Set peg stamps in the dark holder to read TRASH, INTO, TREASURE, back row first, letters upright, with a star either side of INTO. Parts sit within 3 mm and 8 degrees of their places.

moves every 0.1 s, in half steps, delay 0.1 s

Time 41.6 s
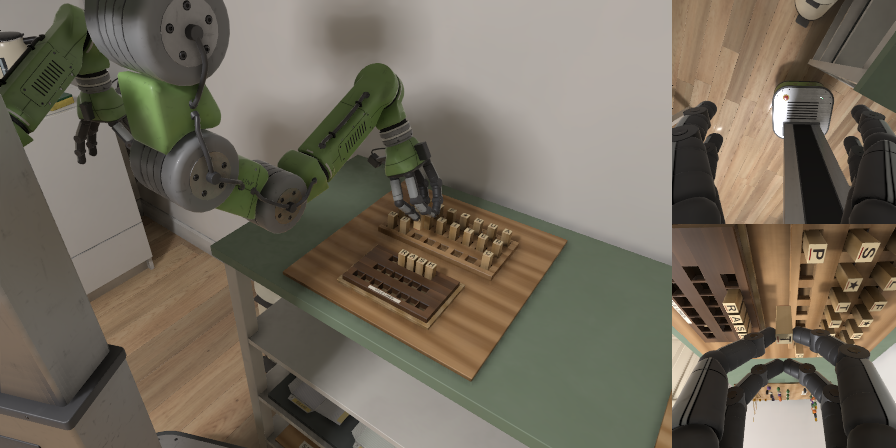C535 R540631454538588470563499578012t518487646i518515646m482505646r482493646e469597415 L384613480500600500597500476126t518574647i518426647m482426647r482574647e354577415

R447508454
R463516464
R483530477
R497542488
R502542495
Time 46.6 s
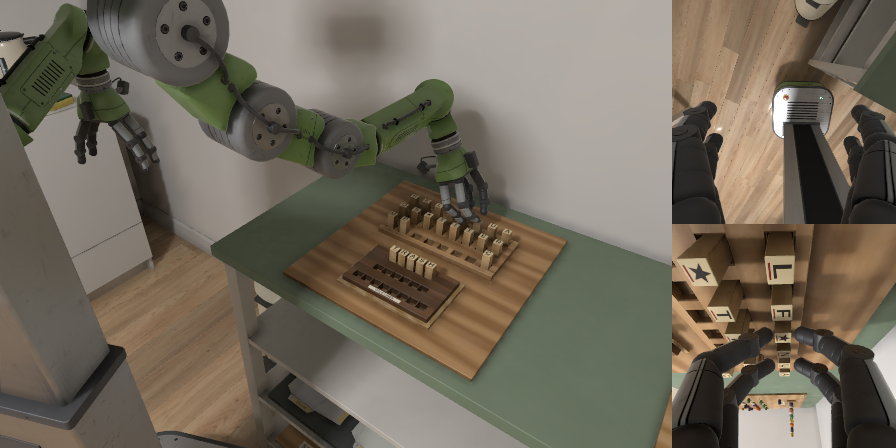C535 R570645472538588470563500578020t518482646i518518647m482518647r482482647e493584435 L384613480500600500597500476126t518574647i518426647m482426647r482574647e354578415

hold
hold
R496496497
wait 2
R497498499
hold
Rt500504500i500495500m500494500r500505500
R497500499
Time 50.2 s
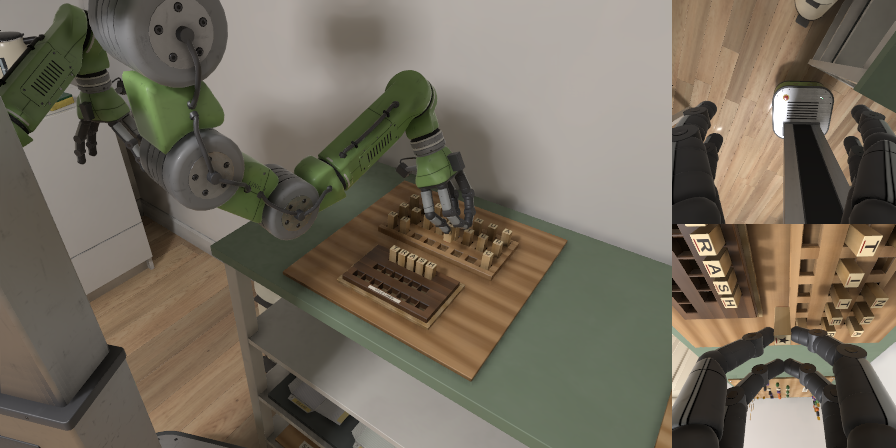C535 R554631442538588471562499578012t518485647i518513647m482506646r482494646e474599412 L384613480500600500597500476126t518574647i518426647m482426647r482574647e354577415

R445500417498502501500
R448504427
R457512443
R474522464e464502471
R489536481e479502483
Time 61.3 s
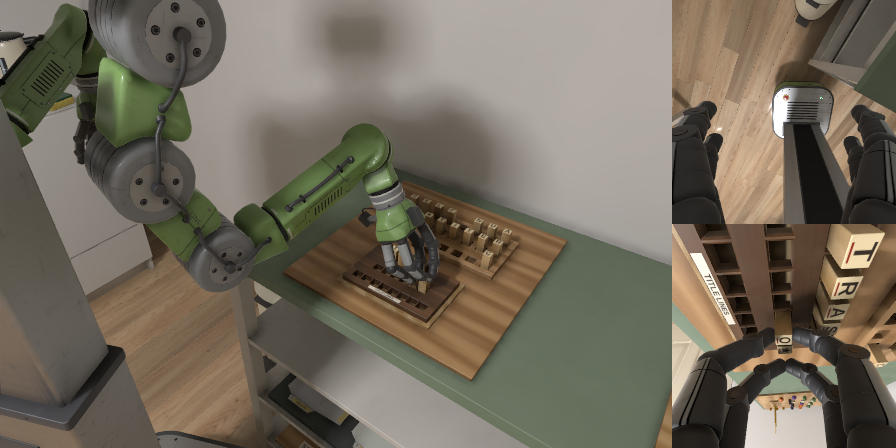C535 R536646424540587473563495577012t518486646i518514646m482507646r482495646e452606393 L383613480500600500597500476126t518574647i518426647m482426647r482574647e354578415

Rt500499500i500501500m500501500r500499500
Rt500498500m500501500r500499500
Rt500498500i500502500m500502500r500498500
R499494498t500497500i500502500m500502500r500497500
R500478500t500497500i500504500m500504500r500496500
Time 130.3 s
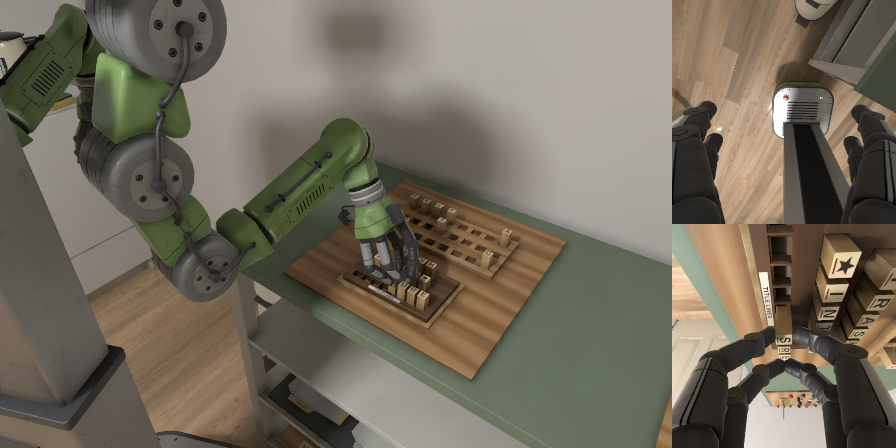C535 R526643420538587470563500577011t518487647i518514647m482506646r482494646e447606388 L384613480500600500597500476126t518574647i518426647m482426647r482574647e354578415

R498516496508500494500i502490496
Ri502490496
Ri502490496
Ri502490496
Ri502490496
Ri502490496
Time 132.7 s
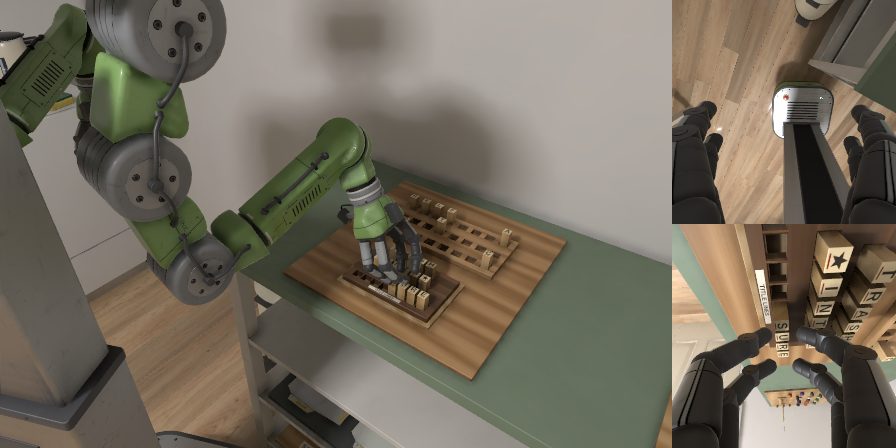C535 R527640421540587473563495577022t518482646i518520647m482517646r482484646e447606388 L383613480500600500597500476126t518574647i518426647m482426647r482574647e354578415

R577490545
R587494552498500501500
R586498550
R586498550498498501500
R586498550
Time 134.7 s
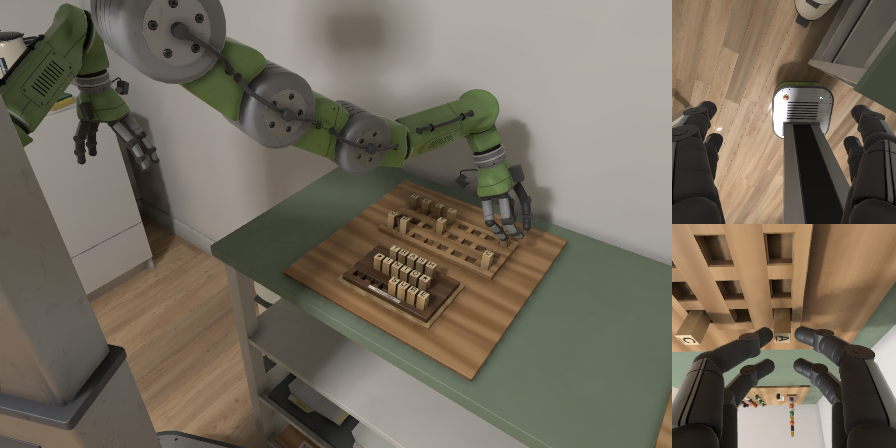C535 R589645457538587469563500578020t518482647i518518647m482517646r482482646e503579431 L384613480500600500597500476126t518574647i518426647m482426647r482574647e354578415

hold
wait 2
R496496497
hold
R496496497
hold
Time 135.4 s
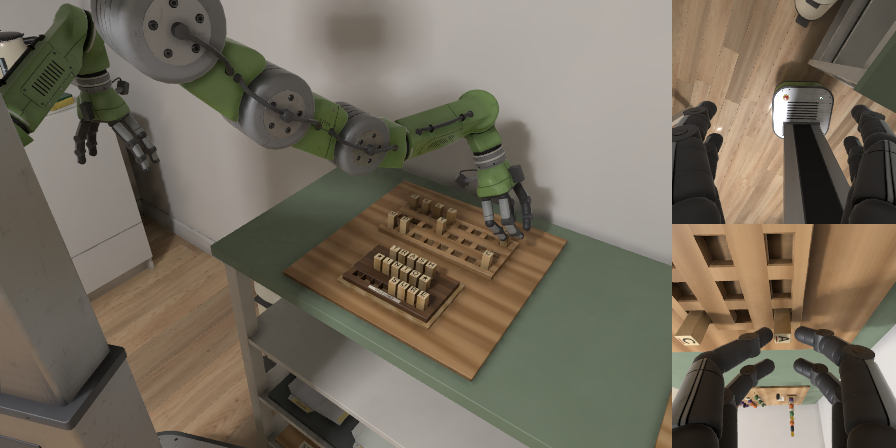C535 R588645457538587470563500578020t518482647i518518647m482517646r482482646e503580430 L384613480500600500597500476126t518574647i518426647m482426647r482574647e354578415

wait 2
R496500497t500506500i500495500m500496501r500504501
hold
Rt500506500i500495500m500496500r500504500
R499498498t500500499i500499500m500494500r500506500
Rm500494500r500506500
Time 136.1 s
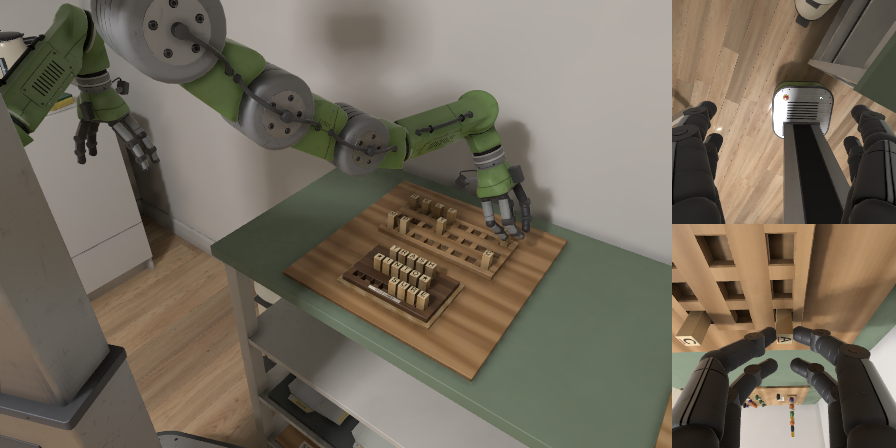C535 R588645457538587470563500578013t518487647i518516647m482514647r482485647e503580430 L384613480500600500597500476126t518574647i518426647m482426647r482574647e354578415

Rt500500499m500495500r500505500
R497498499m500494500r500506500
Rt500500501r500506499
Rt500503499i500493498m500495498r500505498
Rt500506498i500490496m500493496r500507496
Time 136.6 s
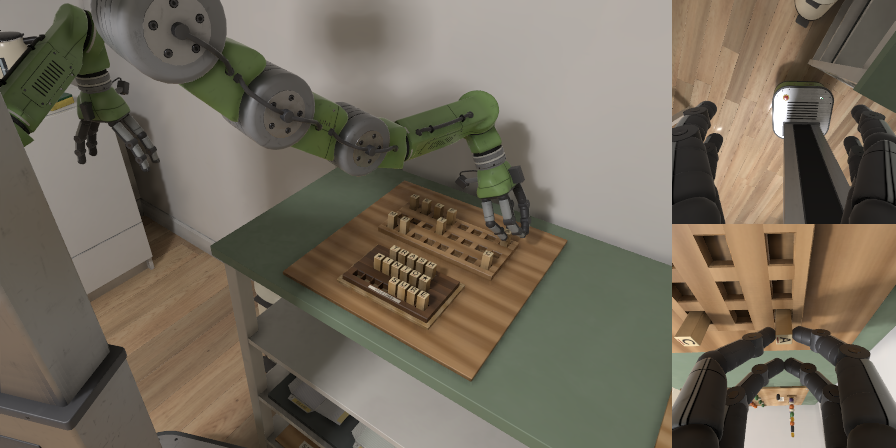C535 R588645457538587470563500578014t518485647i518516647m482507647r482493647e503580430 L384613480500600500597500476126t518574647i518426647m482426647r482574647e354578415

Rt500506497
Rt500507497i500490496m500492496r500508496
Ri500491498
R496496497t500507498i500491497
R496484497
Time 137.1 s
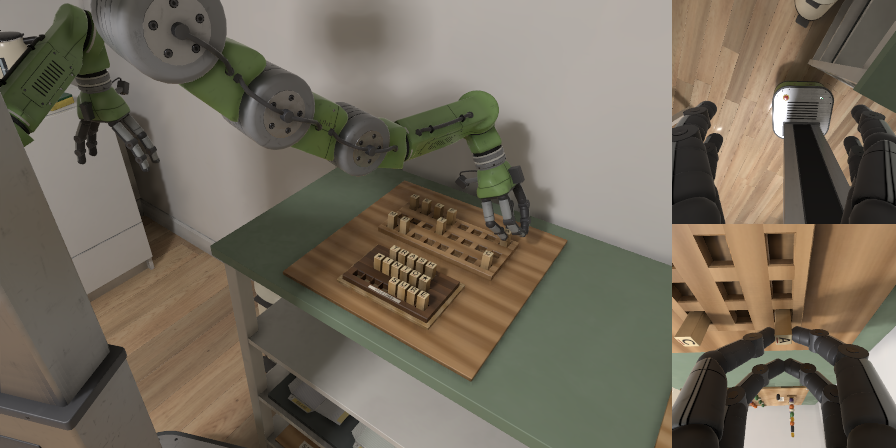C535 R588646457538587470563500578012t518486646i518514647m482506646r482494646e503580430 L384613480500600500597500476126t518574647i518426647m482426647r482574647e354578415

R497470499
R497448499
R494436496
R477440493
R454460487
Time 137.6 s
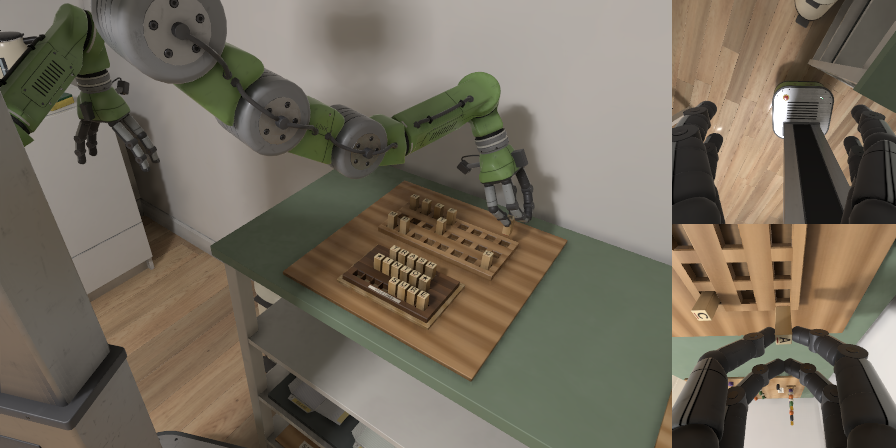C535 R588635456538587470562499578011t518486647i518514647m482506646r482494646e502581430 L384613480500600500597500476126t518574647i518426647m482426647r482574647e354578415

R426478480
R407488473
R396496468498502501500
R395498466
R398500462
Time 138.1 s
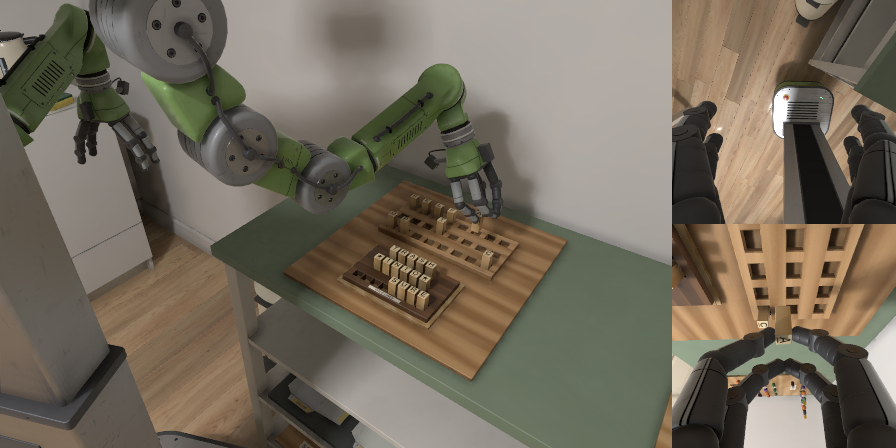C535 R568631451539587470563499578011t518486647i518514647m482506646r482494646e488592422 L384613480500600500597500476126t518574647i518426647m482426647r482574647e354578415

R399502460
R402502456
R403502453
R404500448
R406502443
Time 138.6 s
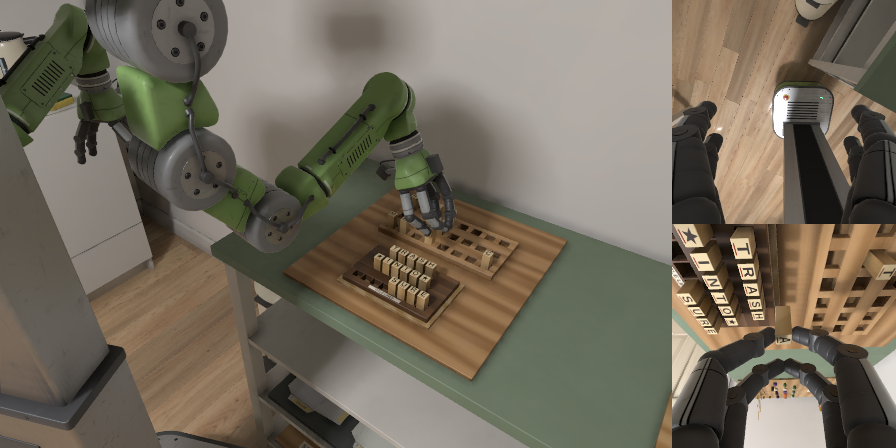C535 R543631440539587470563499578011t518486647i518514647m482506646r482494646e469601409 L384613480500600500597500476126t518574647i518426647m482426647r482574647e354578415

R410502436
R417504433
R437508441
R456516454
R478530473
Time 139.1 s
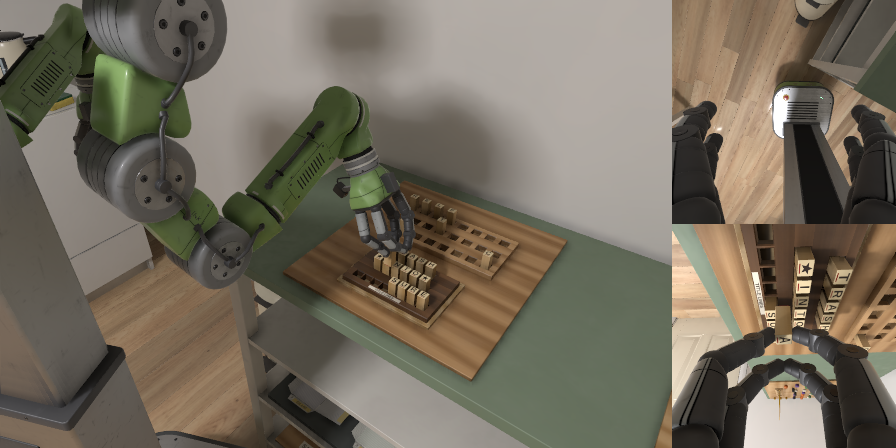C535 R523631426539587470563499578011t518486647i518514647m482506646r482494646e451604393 L383613480500600500597500476126t518574647i518426647m482426647r482574647e354578415

R493542486
R502542495
R501532497
R499518498
R499506498
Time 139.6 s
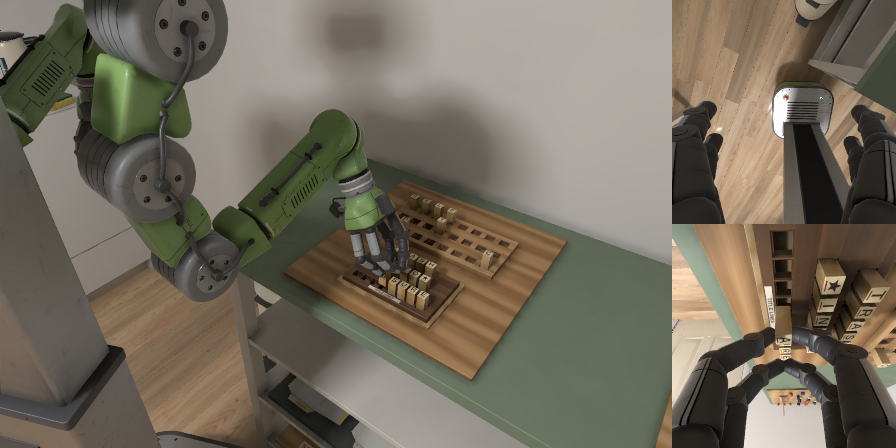C535 R522640423538587469563500578011t518486647i518514647m482506646r482494646e447606388 L384613481500600500597500476126t518574647i518426647m482426647r482574647e354578415

hold
hold
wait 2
R500500500
R502500499
hold
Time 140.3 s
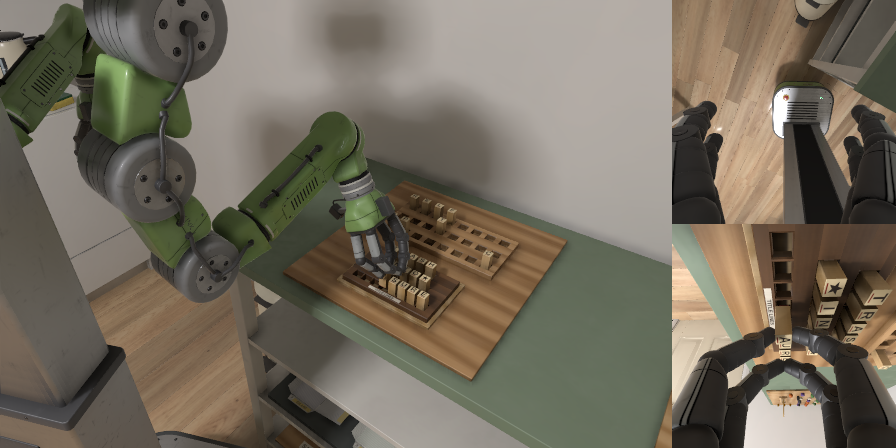C535 R522641423538587469563500578011t518486647i518514647m482506646r482494646e447606388 L384613480500600500597500476126t518574647i518426647m482426647r482574647e354578415

R499500498
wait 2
R499502498
R498506501
R498510501
R499514498
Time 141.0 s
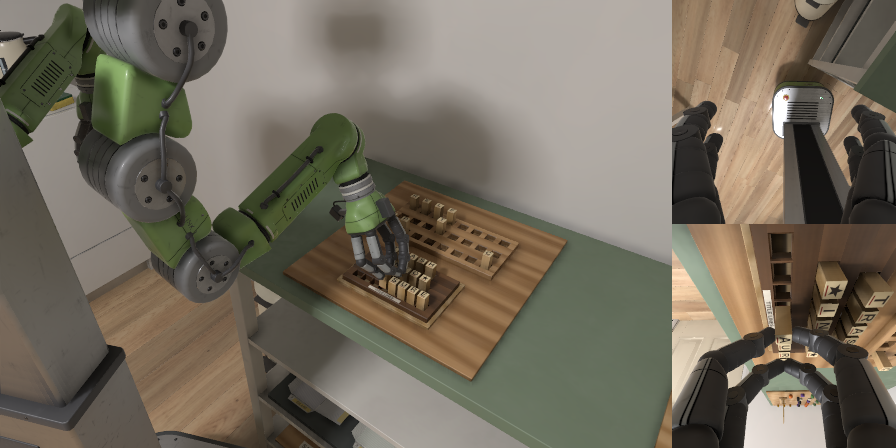C535 R522642423538587469563500578011t518486647i518514647m482506646r482494646e447606388 L383613480500600500597500476126t518574647i518426647m482426647r482574647e354578415

R498518496505500497500
R496518497508500494500
R496512497508500494500
hold
hold
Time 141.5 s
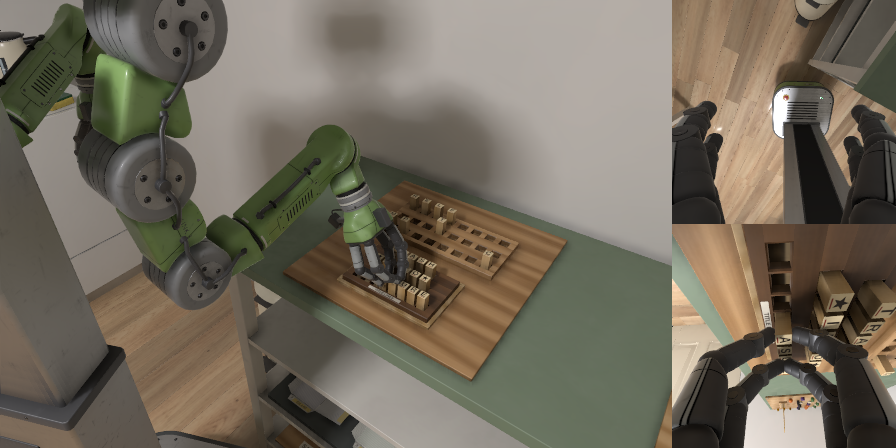C535 R522645423541587473563494577011t518486647i518514647m482506646r482494646e444607385 L383613480500600500597500476126t518574647i518426647m482426647r482574647e354578415

hold
R499498498t500506498i500494498m500494498r500506498
Rt500502499i500498499m500498499r500502499
Rt500499500i500501500m500501500r500499500
Rt500498500i500501500m500501500r500499500
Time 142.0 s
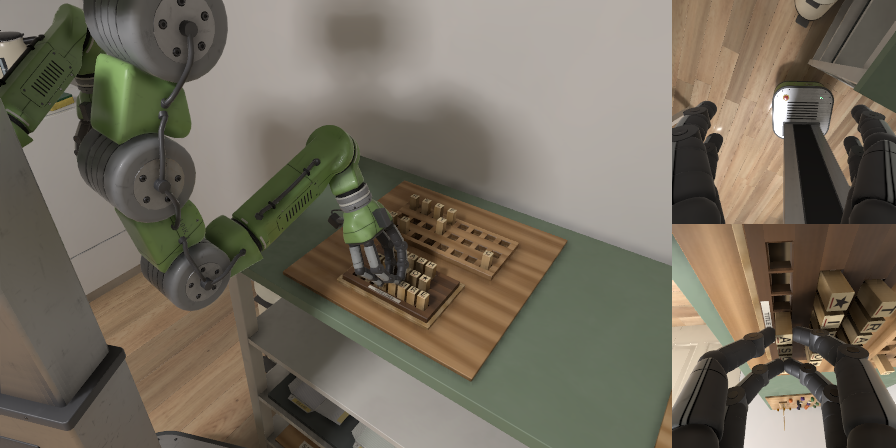C535 R522645423541587473563494577013t518486647i518515647m482506646r482493646e444607385 L384613480500600500597500476126t518574647i518426647m482426647r482574647e354578415

Rt500498500i500501500m500502500r500498500
R499496498t500498500i500502500m500502500r500498500
R499482498t500495500i500504500m500507500r500493500
R501466502t500497500i500503500m500509500r500491500
R509462518498500501500t500500499i500501499m500508500
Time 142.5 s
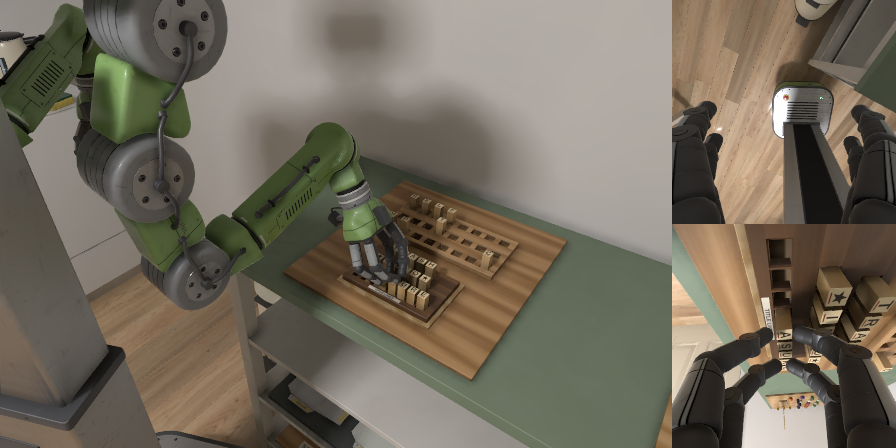C535 R522643423541587473563494577021t518481647i518518647m482511646r482488646e444607385 L384613480500600500597500476126t518574647i518426647m482426647r482574647e354578415

R515472537
R527484562498500501500t500501500
R535492579498500501500
R541496587499500503500m500501500
R542498589499500503500
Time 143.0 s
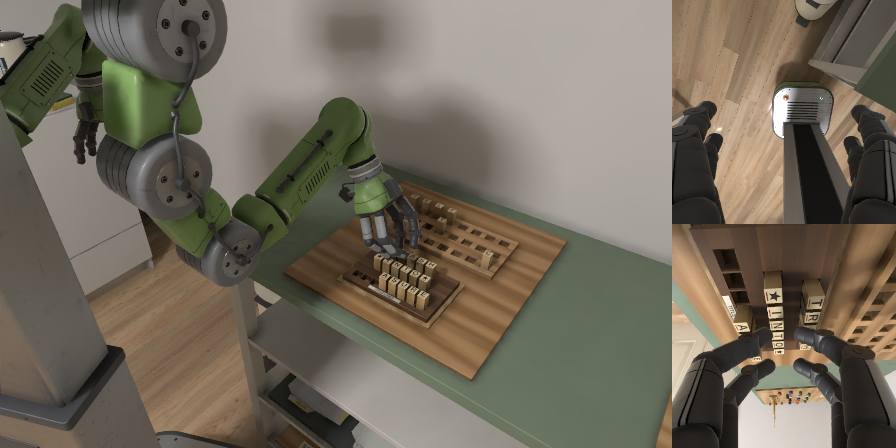C535 R529638439540587471563497577020t518482647i518518646m482517646r482483646e457605400 L384613480500600500597500476126t518574647i518426647m482426647r482574647e354578415

R539498588
R538496588
R539496586500498500500
R539498586
R539498586501500502500
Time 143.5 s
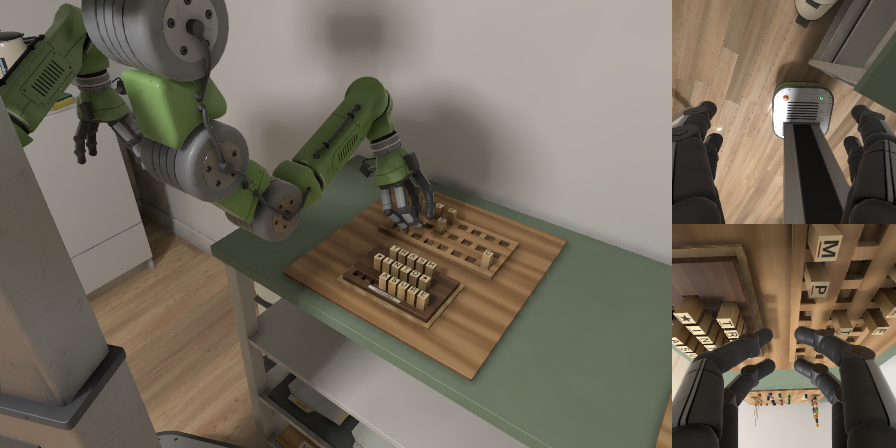C535 R540638462539587470563499578020t518482647i518518646m482518646r482483646e471600420 L384613480500600500597500476126t518574647i518426647m482426647r482574647e354578415

R539498588501500502500
R539498588
R538500584500498500500
R531506569
R521514550
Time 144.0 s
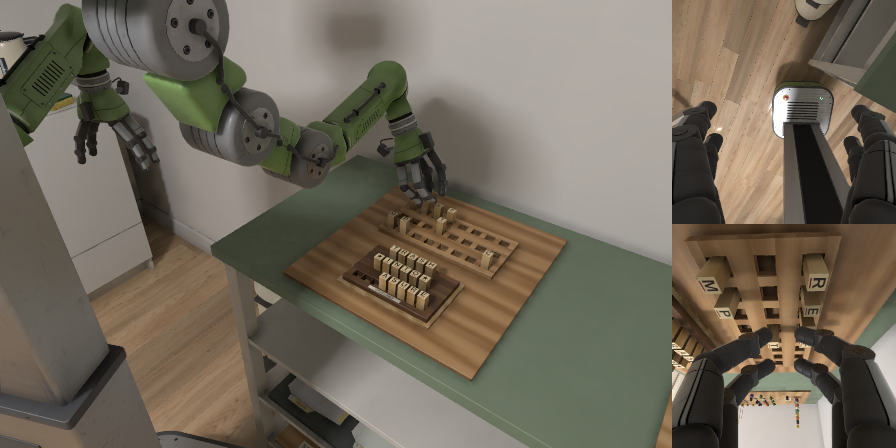C535 R550638483538587468563501577020t518482647i518518646m482518646r482483646e483587439 L384613481500600500597500476126t518574647i518426647m482426647r482574647e354578415

R509524524
R503526507
R499526498
R499520498
hold
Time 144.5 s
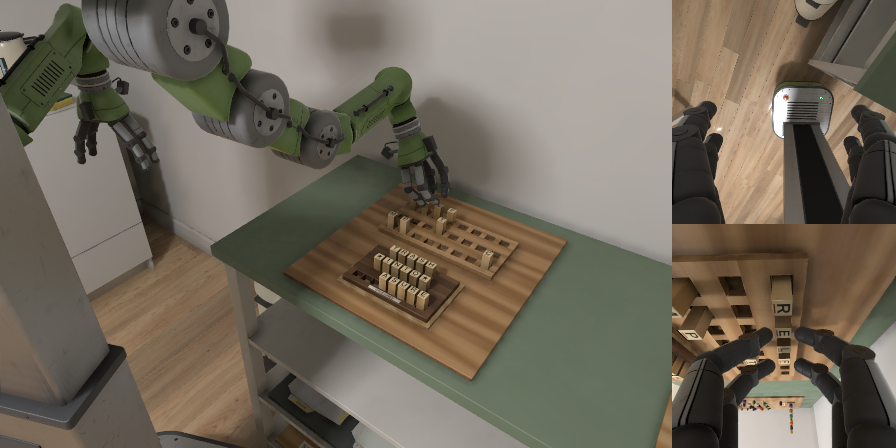C535 R551644487538587469563500578020t518482647i518518646m482518646r482483646e484584442 L384613480500600500597500476126t518574647i518426647m482426647r482574647e354578414

R497502499
hold
hold
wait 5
R498498496t500505500i500496500m500495500r500504500
hold
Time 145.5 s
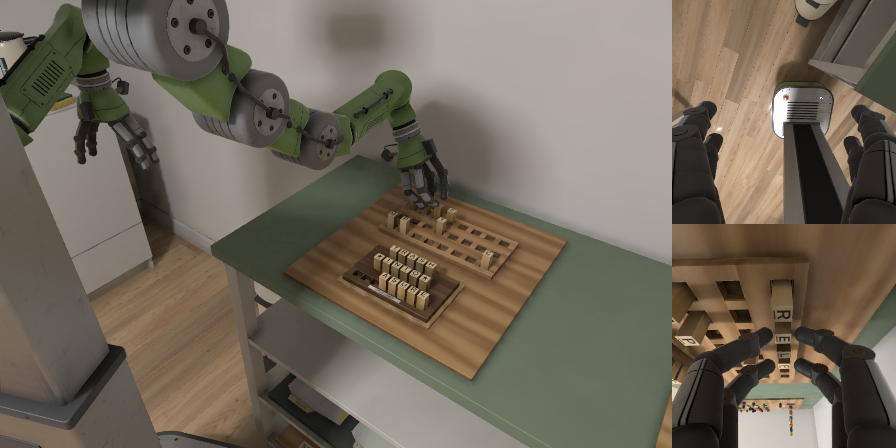C535 R551645487538587470563500578020t518482647i518518646m482518646r482483646e484584442 L384613480500600500597500476126t518574647i518426647m482426647r482574647e354578415

Rt500505500i500496500r500504500
Ri500499500m500495500r500504500
Rt500500499i500501500m500495500r500504500
Rm500495500r500504500
Rm500495500r500504500
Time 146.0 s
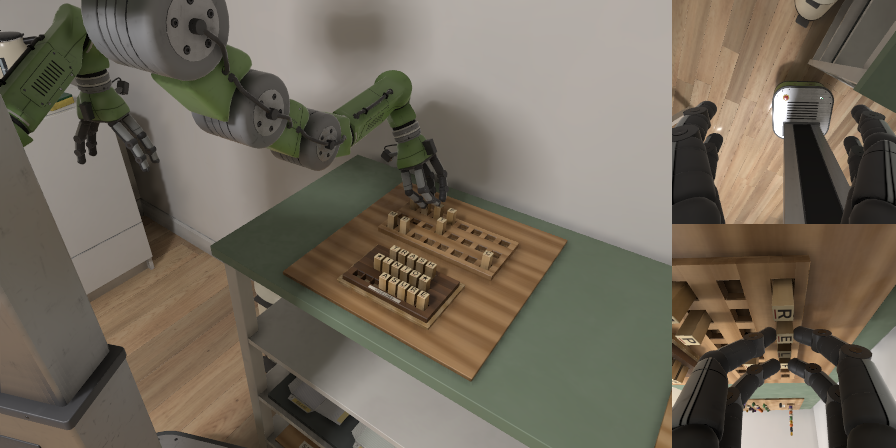C535 R551645487538587470563500578015t518486647i518517647m482510647r482489646e484585442 L384613480500600500597500476126t518574647i518426647m482426647r482574647e354578415

Ri500499500m500495500r500504500
Rt500499500m500496500r500504500
Rm500497500r500504500
Rt500503499i500494498m500495497r500504498
Rt500506498i500491497m500491496r500508496
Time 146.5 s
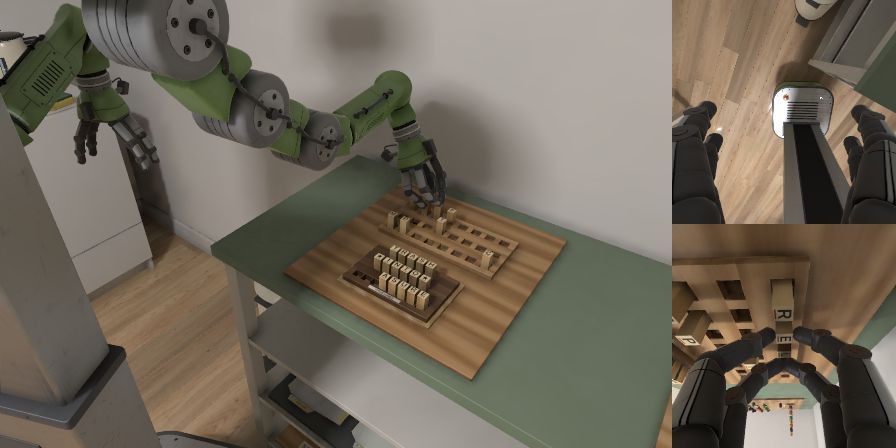C535 R551645487538587470563500578015t518485646i518516647m482506647r482493647e484585442 L384613480500600500597500476126t518574647i518426647m482426647r482574647e354578415

hold
hold
R497486499
R497470499
R497448499
R497436493
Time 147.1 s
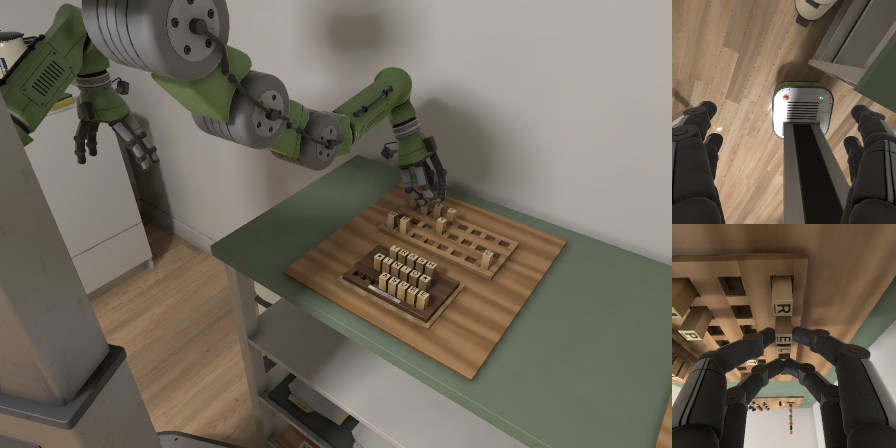C535 R551642487538587470563500578012t518486646i518514646m482505646r482493646e484584442 L384613481500600500597500476126t518574647i518426647m482426647r482574647e354578415

R491442480
R481460460
R472478436
R464488420
R458496411
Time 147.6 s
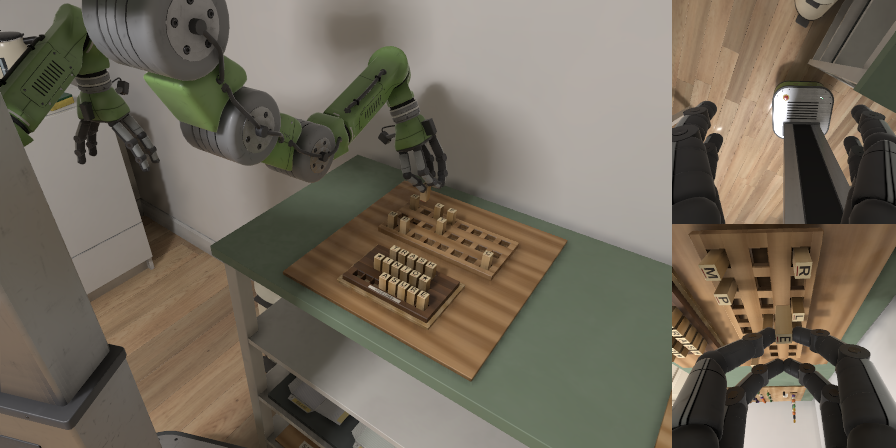C535 R548631480538588470562499578012t518486646i518514646m482505646r482493646e481589436 L384613481500600500597500476126t518574647i518426647m482426647r482574647e354578415

R457498410498502501500
R455500411
R453502411
R453502414
R453502414
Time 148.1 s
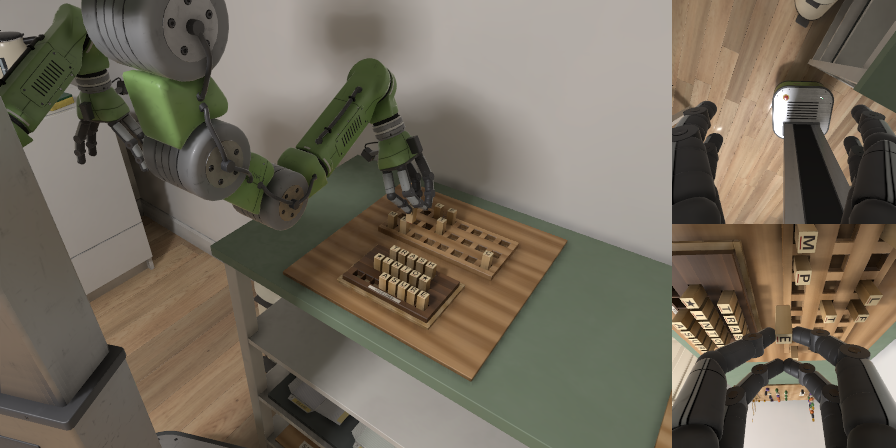C535 R536631456538588471563499578012t518486646i518514646m482505646r482493646e467600414 L384613480500600500597500476126t518574647i518426647m482426647r482574647e354578415

R450500413
R448500414
R447500417
R446502419
R453510434
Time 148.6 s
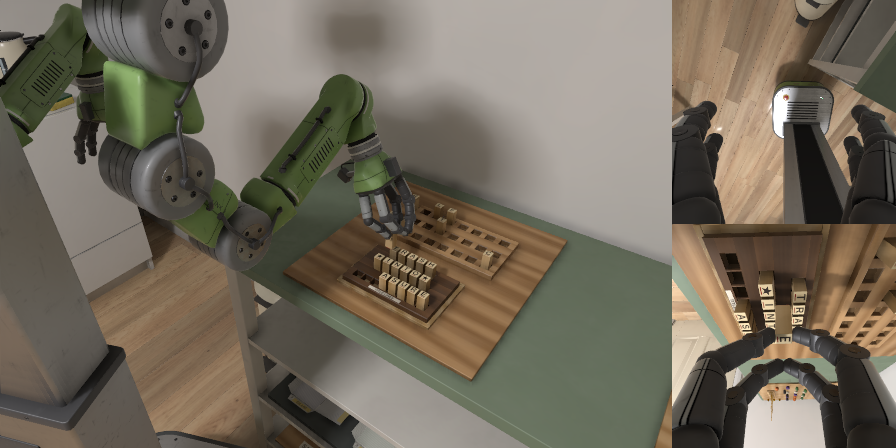C535 R523630435538588470563499578012t518486646i518514646m482505646r482493646e453604396 L384613480500600500597500476126t518574647i518426647m482426647r482574647e354578415

R466516452
R483530473
R494540487
R502542495
R503532496
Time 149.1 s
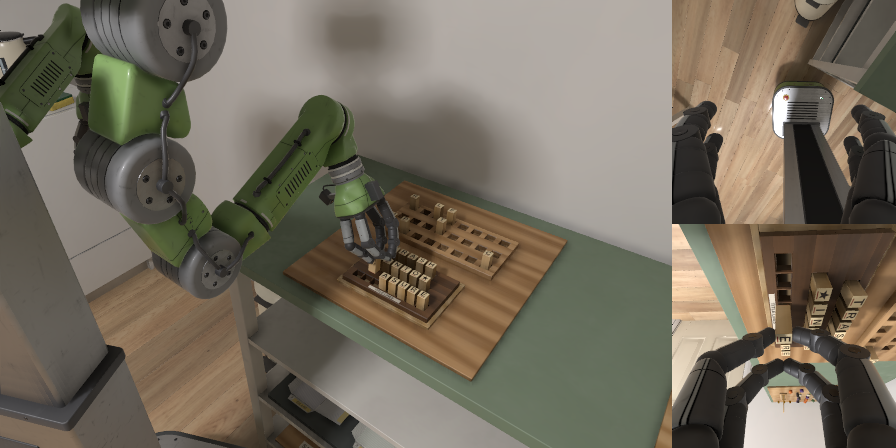C535 R517637426538587470563500578012t518486646i518514646m482505646r482493646e448606388 L383613480500600500597500476126t518574647i518426647m482426647r482574647e354578415

R501518497
hold
hold
hold
R501502502
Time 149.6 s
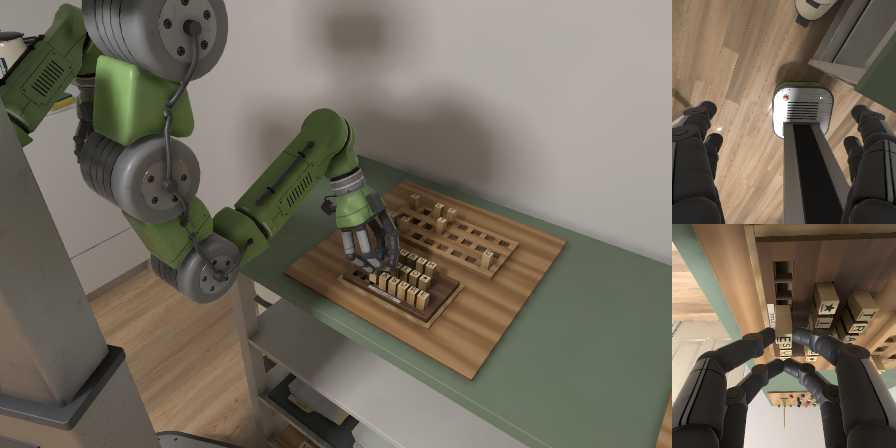C535 R518640426538587469563500578012t518486646i518514646m482505646r482493646e447606388 L383613480500600500597500476126t518574647i518426647m482426647r482574647e354578415

R503506501
R503510501
R499514498
R498518496505500496500
R496518497508500494500
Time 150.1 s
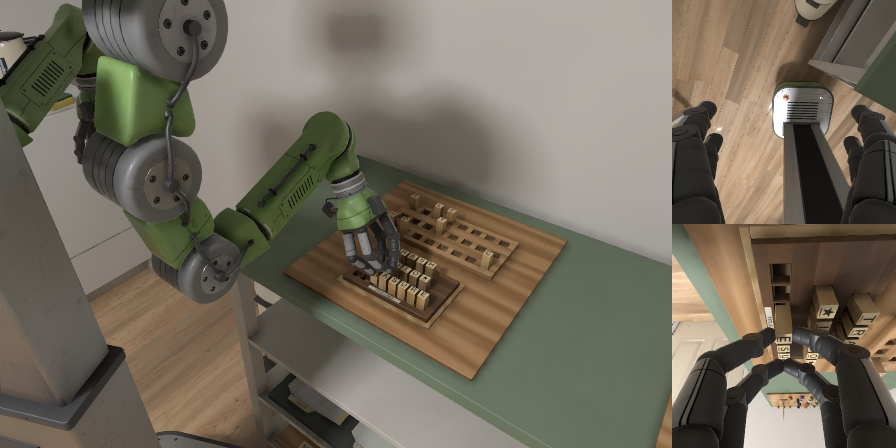C535 R518643426538587469563500578012t518486646i518514646m482505646r482493646e447607387 L384613480500600500597500476126t518574647i518426647m482426647r482574647e354578415

R496512497508500494500
hold
hold
hold
hold
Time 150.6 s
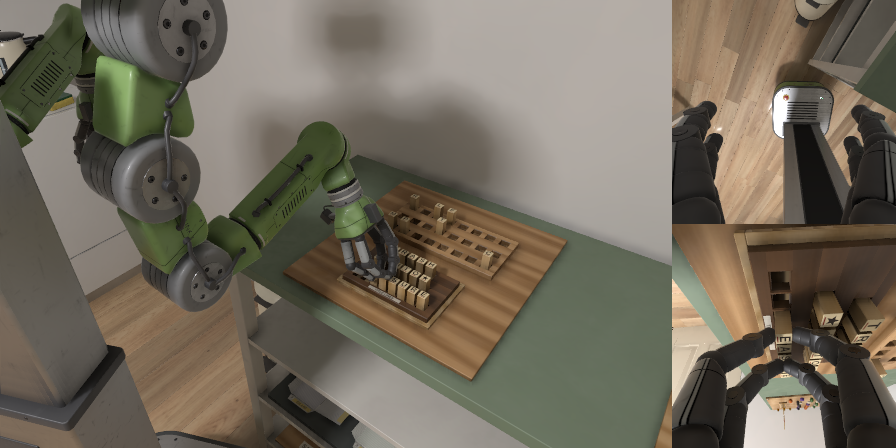C535 R518645426541587473563495577012t518486646i518514646m482505646r482493646e445607385 L383613480500600500597500476126t518574647i518426647m482426647r482574647e354578415

hold
hold
R500500500
hold
hold
hold
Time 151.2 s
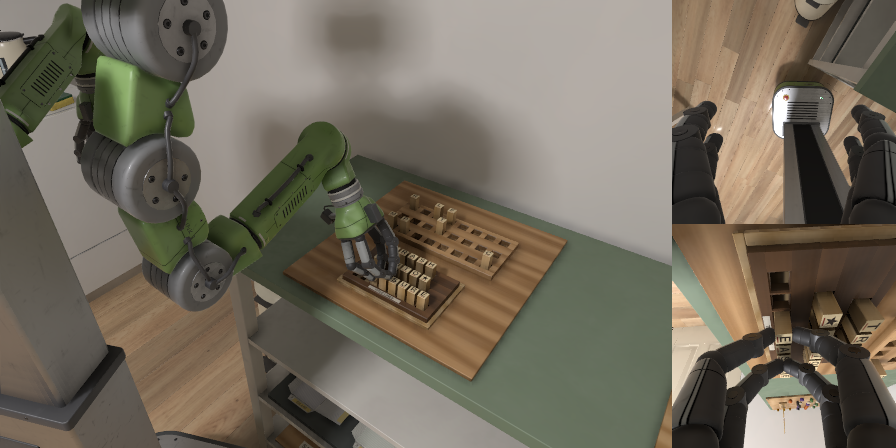C535 R518645426541587473563495577012t518486646i518514646m482505646r482493646e445607385 L383613480500600500597500476126t518574647i518426647m482426647r482574647e354578415

R499500498t500503499i500497499m500496498r500504498
R498500496t501500500i500499500m500499500r500501500
Rt500499500i500501500m500501500r500499500
Rt500498500i500502500m500502500r500498500
Rt500498500i500502500m500502500r500498500
R497496499t500497500i500503500m500503500r500497500
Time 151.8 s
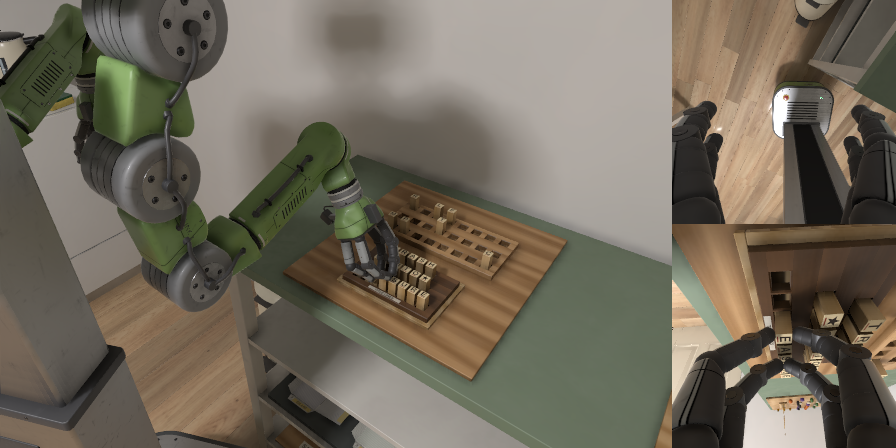C535 R518645426541587473563495577016t518484646i518516646m482507647r482491646e445607385 L383613480500600500597500476126t518574647i518426647m482426647r482574647e354578415

R500480500t500497500i500503500m500507500r500493500
R502464504t500499500i500501500m500510500r500492500
R509462518
R515472537498500501500
R526484563
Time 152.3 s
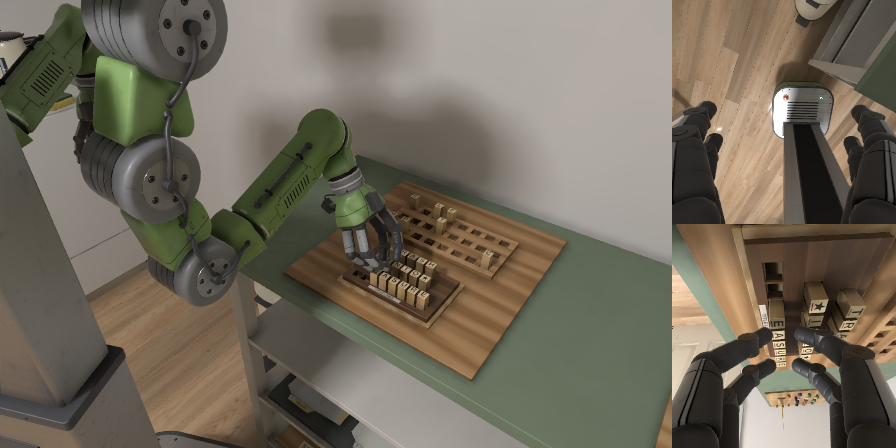C535 R519639429541587473563495577020t518482646i518518646m482516647r482483647e447607387 L383613480500600500597500476126t518574647i518426647m482426647r482574647e354578415

R534492581498500501500
R537496591498500501500
R537496591499500503500
R536496589
R535498587501498502500
